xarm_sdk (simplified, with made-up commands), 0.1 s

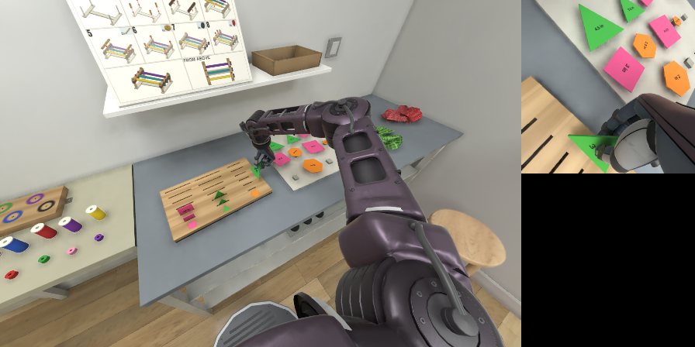R 563 -262 74, -5 47 -88, 9 -88 -47, 0, tips 12 34 103, 19 47 104, 5 46 104, -8 34 48, -18 34 44. Base. Head -28 47. Camera 122 -40 563, 60 -32 -73, -47 -88 0
arm.set_servo_cartesian([563.3, -262.4, 73.8, -152.0, 0.0, 6.0])
arm.set_gripper_position(0)
arm.move_thumb(12.5, 33.9, 103.2)
arm.move_index(18.9, 46.7, 103.9)
arm.move_middle(5.2, 45.8, 103.7)
arm.move_ring(-8.1, 34.5, 48.1)
arm.move_little(-18.0, 33.8, 43.7)
base.move(0.0, 0.0, 0.0)
head.move(-28.0, 46.9)

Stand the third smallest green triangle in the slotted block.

arm.set_servo_cartesian([563.1, -262.4, 73.5, -152.0, 0.1, 6.1])
arm.move_thumb(12.6, 39.8, 100.7)
arm.move_index(19.0, 43.1, 102.9)
arm.move_middle(4.6, 43.0, 102.7)
arm.move_ring(-8.1, 34.7, 47.8)
arm.move_little(-17.7, 33.9, 43.7)
base.move(0.0, -0.2, 0.0)
head.move(-28.1, 46.9)
